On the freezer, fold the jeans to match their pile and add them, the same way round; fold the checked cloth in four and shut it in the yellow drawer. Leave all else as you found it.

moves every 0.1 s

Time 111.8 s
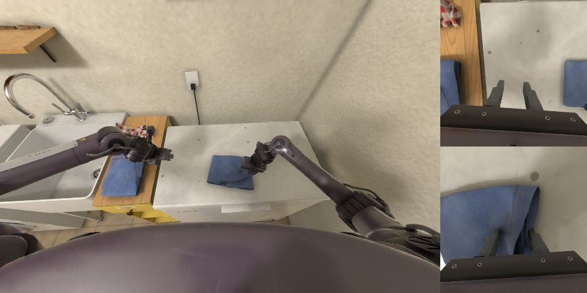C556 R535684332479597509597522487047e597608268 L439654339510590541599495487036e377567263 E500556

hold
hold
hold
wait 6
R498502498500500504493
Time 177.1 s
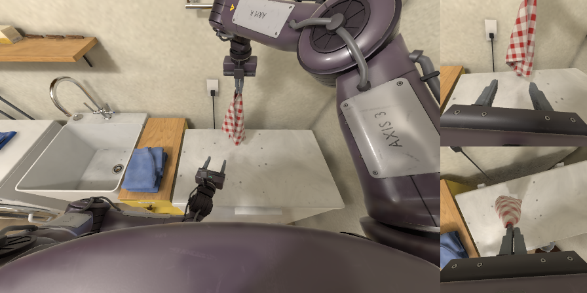C556 R521596381508600506598493483002e543523305 L499648331524526594597500475060e411612264 E500556

hold
hold
hold
hold
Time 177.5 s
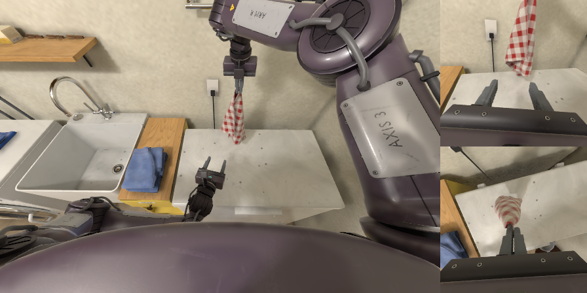C556 R521596381508600506598493483002e543524305 L499648331524526594597500475060e411612264 E500556

hold
hold
hold
hold
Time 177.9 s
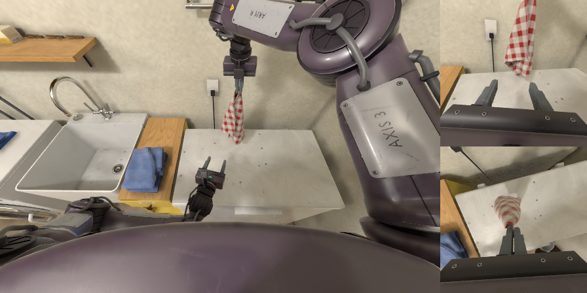C556 R521596381508600506598493483002e543524305 L499648331524526594597500475060e411612264 E500556

hold
hold
hold
hold
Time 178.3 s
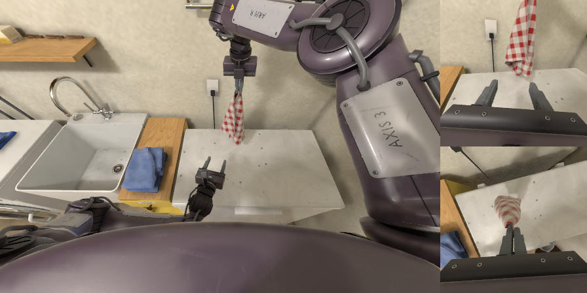C556 R521596381508600506598493483002e543524305 L499648331524526594597500475060e411612264 E500556

hold
hold
hold
hold
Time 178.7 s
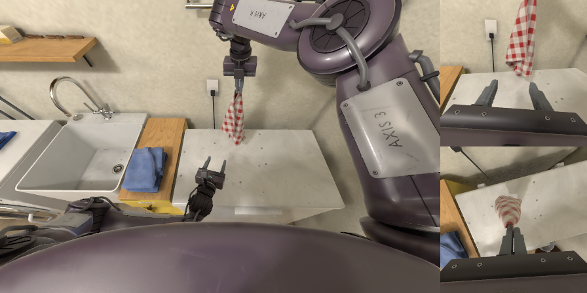C556 R521596381508600506598493483002e543524305 L499648331524526594597500475060e411612264 E500556

hold
hold
hold
hold
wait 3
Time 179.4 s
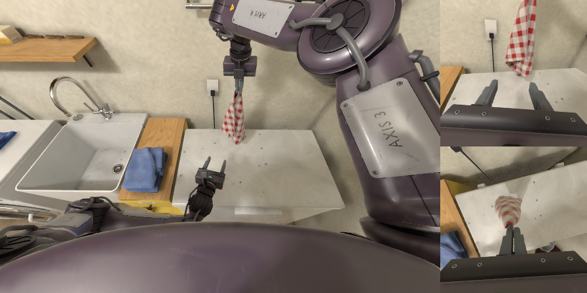C556 R521596381508600506598493483002e543524305 L499648331524526594597500475060e411612264 E500556

hold
hold
hold
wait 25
Le501497508
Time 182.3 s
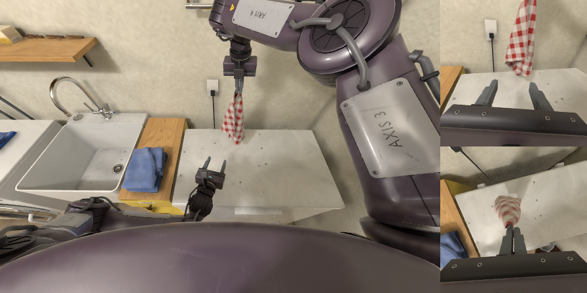C556 R521596381508600506598493483002e543524305 L499648331524526594597500475060e411612264 E500556

Le502494515
L501499499500500500493e503493516
L504499502500499500500
R501500497 L507498505500497500500
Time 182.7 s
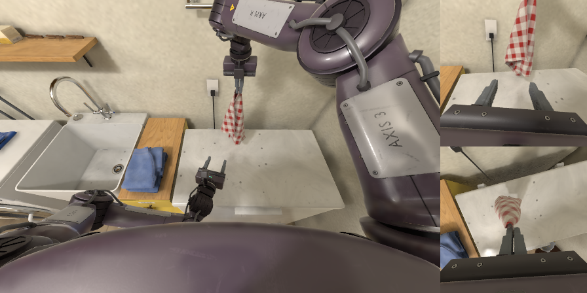C556 R521596381508600506598493483002e543524305 L499648331524526594597500475060e412611269 E500556

L511498508500496500500e515510496
L515498511500495500493e520512496
L516498513500495500500
L516498514500495500494
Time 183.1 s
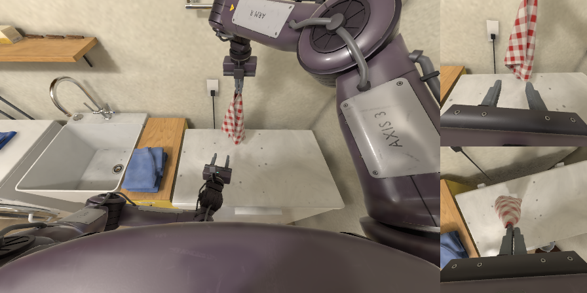C556 R521596381508600506598493483002e543524305 L505647337517526595598500482046e421615269 E500556

L516498514500494500500
L516498513500494500500
L515498513500494500500
L515498512500493500500
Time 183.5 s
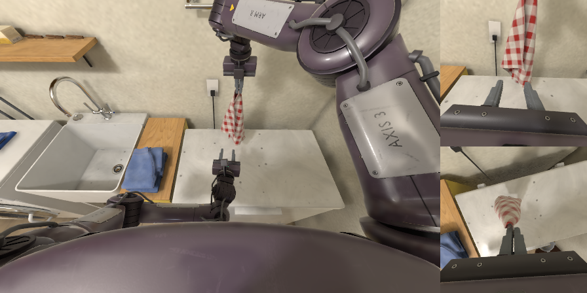C556 R521596381508600506598493483002e543524304 L511647343508526596600500491040e433618270 E500556

L514498513500493500500
L514498514500493501500
L514498515500492501500
L513498515500490500500
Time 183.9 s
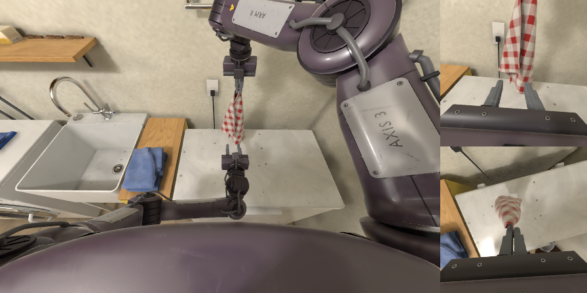C556 R521596381508600506598493483002e543523305 L517646350497526597600501503040e448619270 E500556

L510499514500491500500e535494505
L507500515500492500500e528491509
L505502517e519490512
L504504518e510490513
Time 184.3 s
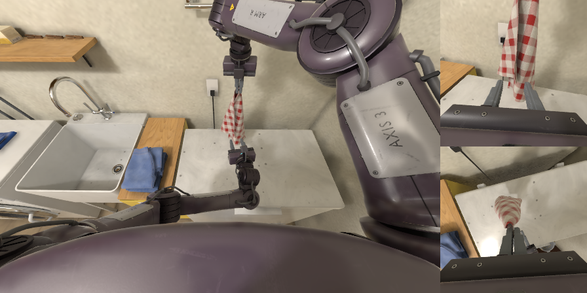C556 R520596381508600506598493483002e542523305 L521647358486526596599501515040e461616273 E500556

L501505519e505492511
L499505519e503493510
L498505519500500499500e503494509
L497505519e503495507
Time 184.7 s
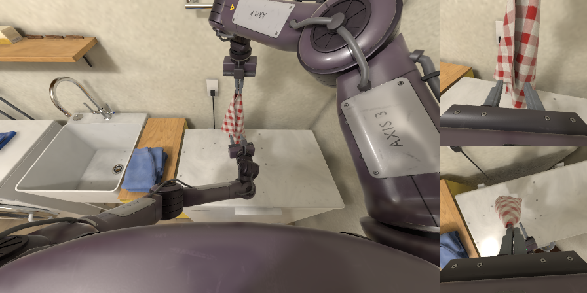C556 R521596381508600506598493483002e543523304 L521650367486526596599500515040e463613277 E500556

L497503516
L497502510
L498501504
hold
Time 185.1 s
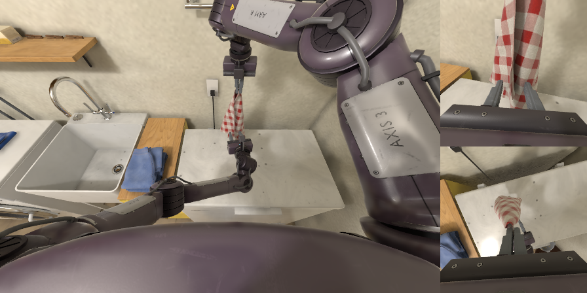C556 R521596381508600506598493483002e542523304 L520651372486526596599500515040e463612278 E500556

hold
hold
hold
L499499499
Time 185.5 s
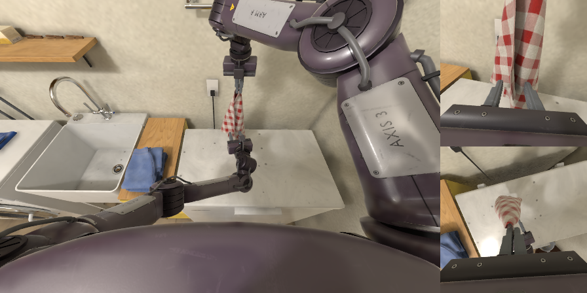C556 R521596381508600506598493483002e542523304 L520651372486526596599500515040e463612278 E500556

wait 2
L499498498
hold
L499499499
hold
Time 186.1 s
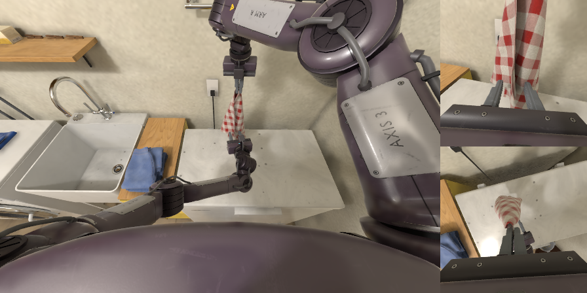C556 R521596381508600506598493483002e542523304 L520651372486526596599500515040e463612278 E500556

hold
hold
hold
hold
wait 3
